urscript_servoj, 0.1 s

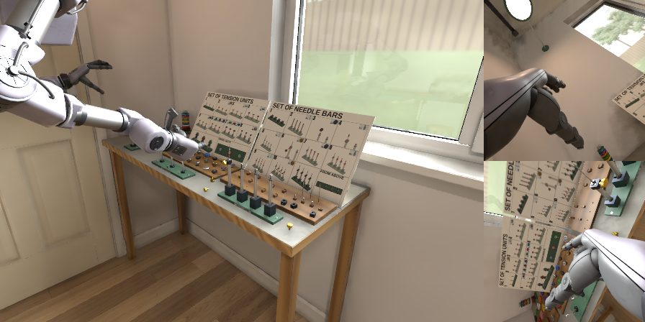R joints -48 32 121 47 -4 99, 316 -304 171, 65 76 -2, 57 -51 -65, 70, tips 15 -12 123, 26 102 126, 5 44 74, -11 40 66, -27 38 59. L joints -58 15 135 1 28 -1, 289 257 330, 92 -14 -37, -34 20 -92, 96, tips 15 12 123, 26 -105 124, 5 -106 125, -16 -106 122, -40 -102 103. Torso joints 652. Base. Camera -230 -1058 434, 69 64 -35, 68 -73 1
servoj([-0.8435, 0.5648, 2.1195, 0.8129, -0.0722, 1.7226]) # right
rq_move(70) # right
set_thumb([0.015, -0.012, 0.123]) # right
set_index([0.026, 0.102, 0.126]) # right
set_middle([0.005, 0.044, 0.074]) # right
set_ring([-0.011, 0.040, 0.066]) # right
set_little([-0.027, 0.038, 0.059]) # right
servoj([-1.0063, 0.2558, 2.3609, 0.0131, 0.4930, -0.0139]) # left
rq_move(0) # left
set_thumb([0.015, 0.012, 0.123]) # left
set_index([0.026, -0.105, 0.124]) # left
set_middle([0.005, -0.106, 0.125]) # left
set_ring([-0.016, -0.106, 0.122]) # left
set_little([-0.040, -0.102, 0.103]) # left
set_torso([0.652])
set_base([0.000, 0.000, 0.0000])

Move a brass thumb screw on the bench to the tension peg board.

servoj([-0.7833, 0.4578, 2.0707, 0.5086, -0.2794, 1.8537]) # right
set_thumb([0.015, -0.012, 0.122]) # right
set_index([0.026, 0.104, 0.125]) # right
set_ring([-0.011, 0.040, 0.065]) # right
set_little([-0.027, 0.037, 0.059]) # right
servoj([-1.0065, 0.2576, 2.3608, 0.0144, 0.4934, -0.0144]) # left
